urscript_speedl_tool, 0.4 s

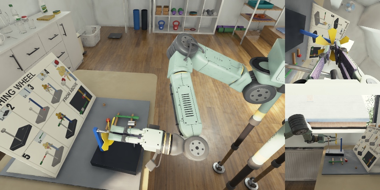R -92 426 290, -98 -1 21, -6 -94 -34, 14. Base. Camera 1405, -1 67 75, 100 1 0

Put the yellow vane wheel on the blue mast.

speedl(in_tool([0.000, 0.000, 0.053, 0.00, 0.00, 0.00]), a=5)
rq_move(255)
set_base([0.000, 0.000, 0.000])
